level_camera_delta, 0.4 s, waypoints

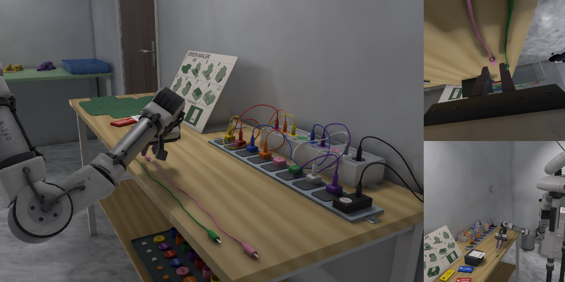R -175 332 985, -33 71 62, -88 0 -47, 22. Base. Camera 368, 0 30 96, 100 0 0

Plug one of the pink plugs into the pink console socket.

R495522513500500500500 B500500500
